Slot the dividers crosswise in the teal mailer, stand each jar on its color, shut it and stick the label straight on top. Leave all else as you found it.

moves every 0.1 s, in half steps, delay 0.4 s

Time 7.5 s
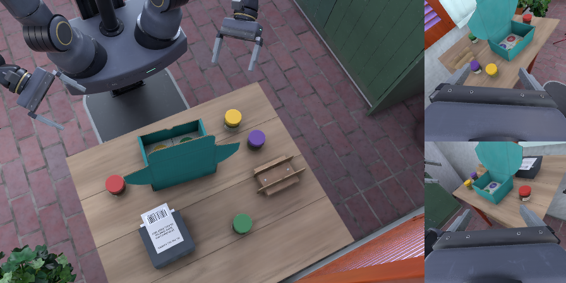C566 R416725372585544471459520411110e364645446 L525722407477550417415531542110e495647503

hold
B501502495
B505506481
B510511463
R502500500 B513516448
B515519440
B516519438
L500498502 B515517443
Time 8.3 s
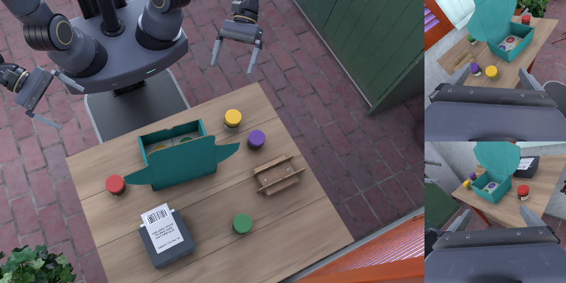C566 R413725372583544466454520414110e365645448 L524721401472550418418531547110e500647498

B512514454
B507509471
B503504487
hold
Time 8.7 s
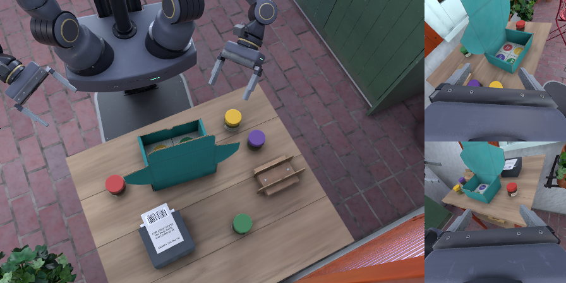C566 R405725373576544452439520423110e372645457 L520722382458550425427531561110e513647481

hold
hold
hold
R504500496494496508465 L506502496498506492460
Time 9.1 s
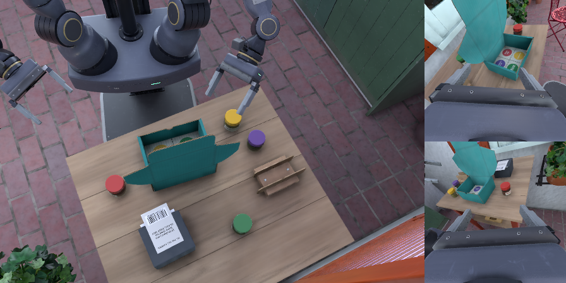C566 R403725373573544448435520427110e374645459 L517722376454550427431531565110e516647476

R508502490488490516500 L512506492494516484460
R513506482479482525500 L520510489489526474460
R517508476473476533500 L531514483485532464500
R521508473469474539500 L535514481483538459500
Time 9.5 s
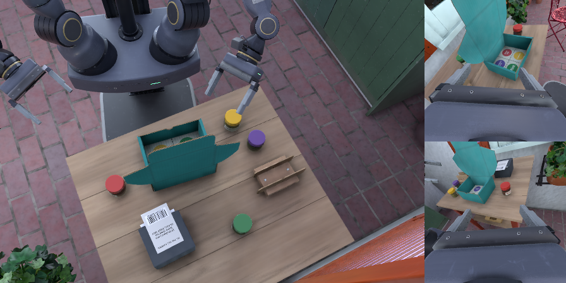C566 R403725373573545448436518426110e374645459 L518722376454551427432533566110e517647475

R521506471467472541500 L535514481483542457460
R521506471467470543500 L535514481483542457460
R521508473469470541500 L535516481481544459460
R523510473469468539500 L535516483479544461466
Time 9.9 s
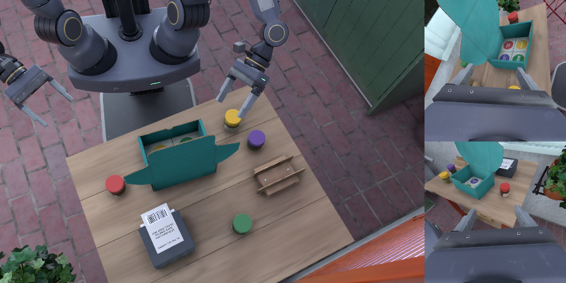C566 R407727368570552450448489415075e371646456 L524725372451556433460554574083e521647467

R523510473469466541500 L535516483479546461500
R521508473469464539500 L535514481479546461500
R521508473469464537500 L535514481479546463500
R521510475471462537500 L533514483479546465500
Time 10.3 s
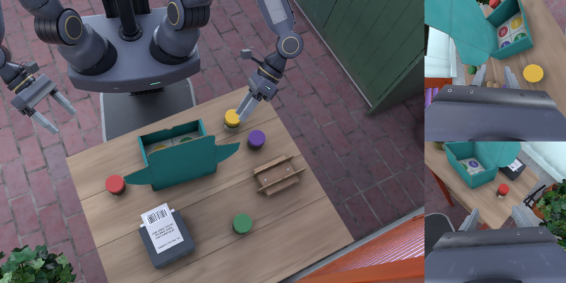C566 R412729361563561452477456413075e368646451 L532728368448562441504570571026e526649458

R521510475471460537500 L532516485479548465500
R521510475473460537500 L534516485479548467500
R521512475473460535500 L533514483479548469500
R521512477473460535500 L532514485477550469500
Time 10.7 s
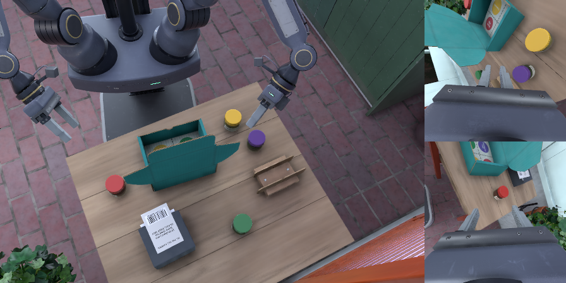C566 R417731355558568454517436425075e365647444 L539732364447568449546573551020e531653449

R521512477473460535500 L534514485477550469500
R523510477475458537500 L534514485477550469500
R523510477477458537500 L534512485479550471500
R523512477477456537500 L534512485477552471500
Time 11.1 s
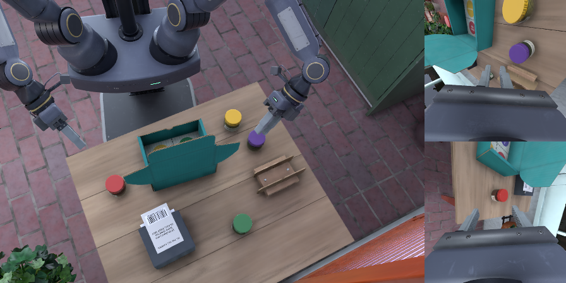C566 R421734349552574457555432451075e364648434 L547735360447573457575564516020e536658442

R523512477479456537500 L534512485477552473500
R523510477481458537500 L534512487479552473500
R525510477483458540500 L534512485479554473500
R527512477485456540500 L534514485479554475500
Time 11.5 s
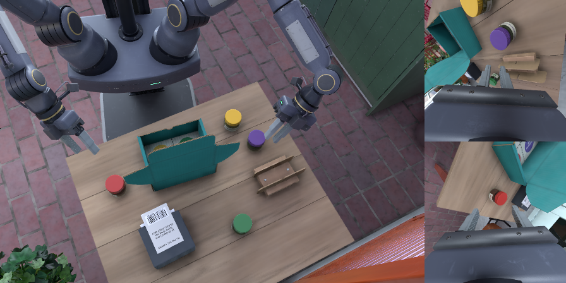C566 R426736344545579458580443480075e364649427 L553738357449578464586548480020e539662437

R529514477487454540500 L534514485479554477500
R527516479491456538500 L532514487481552477500
R527516479493460534500 L526514487483548479500
R523518481497470526500 L518516489486538486500
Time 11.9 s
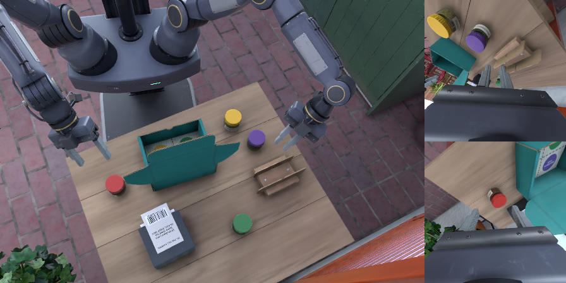C566 R432739338533586460594473520075e370651415 L562742353451583472574522436020e545670429

R516520486500482516500 L508516492490526490500
R508512494 L502508498494514494500
hold
R496498502500500500500
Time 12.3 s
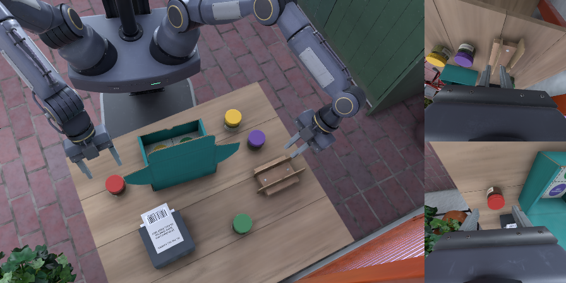C566 R438743333522591464588497548075e377654405 L568745350454586477549503413020e548678424

hold
hold
hold
hold
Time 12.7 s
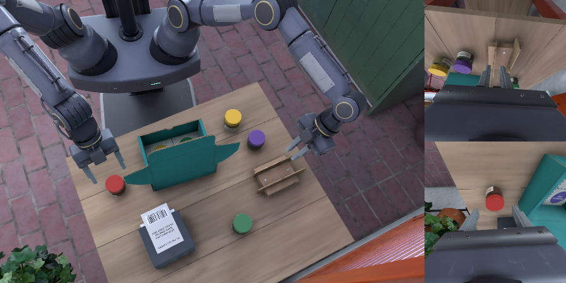C566 R439745332520591465586500551075e379655402 L569747349455587478544500410020e549679423

hold
R496498504 L496496502
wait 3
L488512500
L478526495
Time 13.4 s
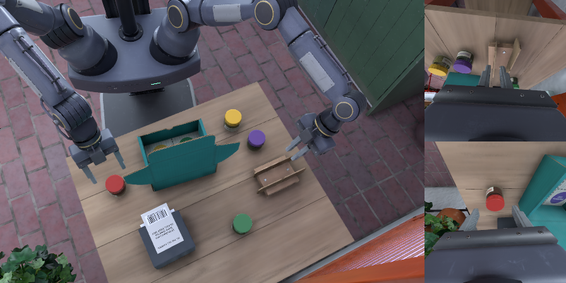C566 R439745332520592465586500551075e378655403 L569746349455587478544500410020e549678423

L474538493
L472544491
L478536491500502500500
L484524494500502500480
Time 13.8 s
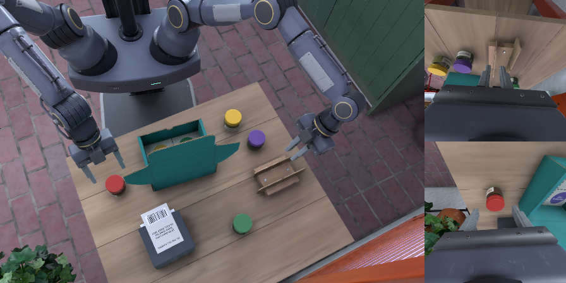C566 R439745332520592465586500551075e378655403 L568748349455587478544500410020e549678423

L490512498
L494504500
hold
L498498502
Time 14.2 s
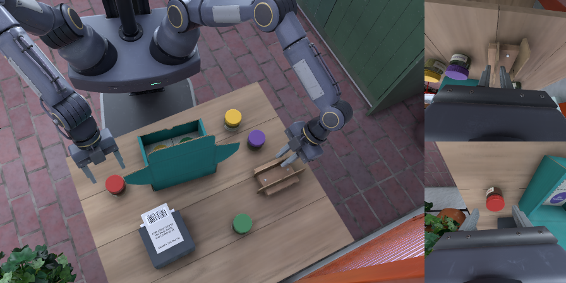C566 R439745332520592465586500551075e378655403 L563757347455587478543500410020e548680421

hold
hold
hold
hold
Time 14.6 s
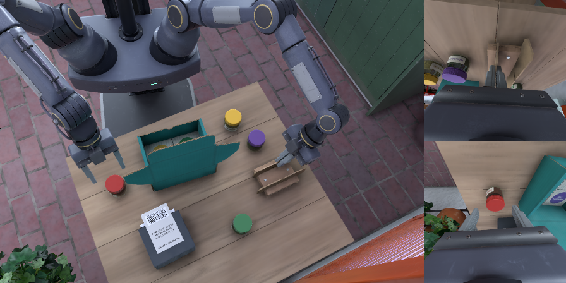C566 R439745332520592465586500551075e378655403 L562758346455587478543500410002e548680421

L498480504
L498464502500498500500
L496452500500488500500
L496448498500476502500
L496452496500462502500
L494456494500448502500
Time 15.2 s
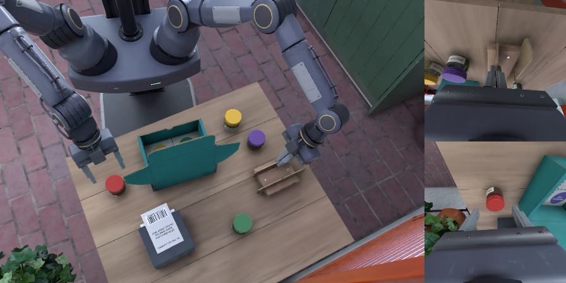C566 R439745332520592465586500551075e378655403 L562757347455587478543500410002e548679422

L494460492500440500500
L496466490502436498500
L498474490502436498500
L498482488502438498500
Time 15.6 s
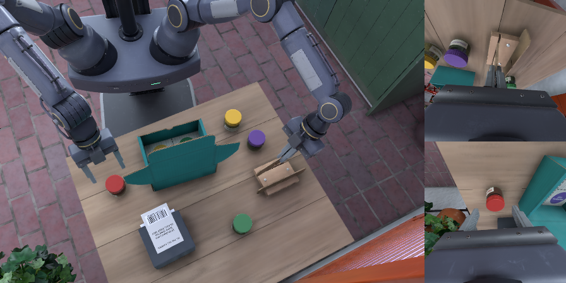C566 R439745332520592465586500551075e378655403 L561746346460586469562501422002e544670428

L500488488502438500500
L500494486502438500500
L500498484502436498500
L500502486500438498500
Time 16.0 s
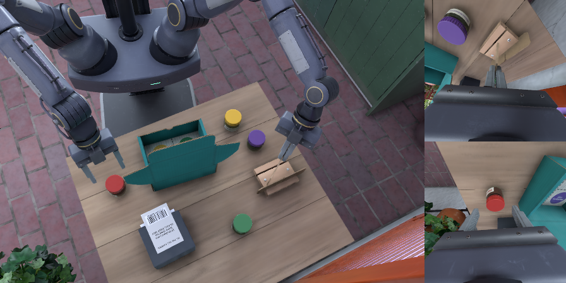C566 R439745332520592465586500551075e378655403 L561740343479587455591501459002e535660433

L500506486498440498500e447488472
L500508488496446498500
L498510492496458498500
L498514498498470498500
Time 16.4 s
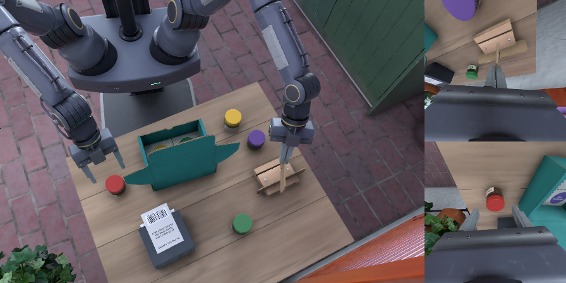C566 R439745332520592465586500551075e378655403 L561739340502588452600501505002e527656432

L500510500
L500504502500496500500
hold
hold
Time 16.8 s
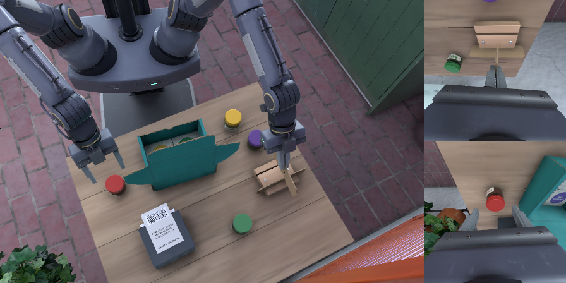C566 R439745332520592465586500551075e378655403 L561742337520587454592500540002e517655426

L498508500
L500520502
L500526502
L500524502
